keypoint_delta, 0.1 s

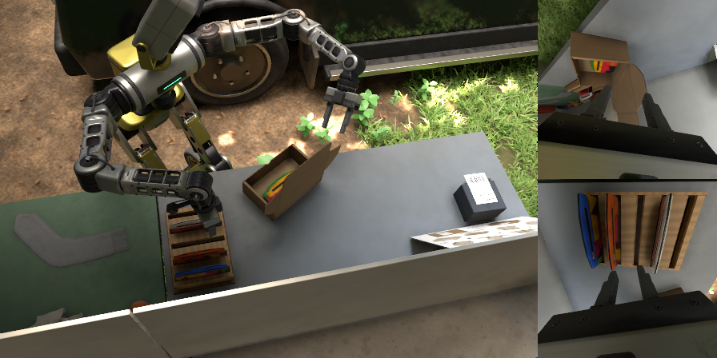R -112 1205 530, 7 99 -11, -44 13 89, 34. L 272 1176 881, -25 62 -74, 79 -30 -53, 55. Base. Camera 2146, 4 87 50, 100 -5 0

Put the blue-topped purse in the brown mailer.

R492504451488500496502500502 L500500500 B500500500
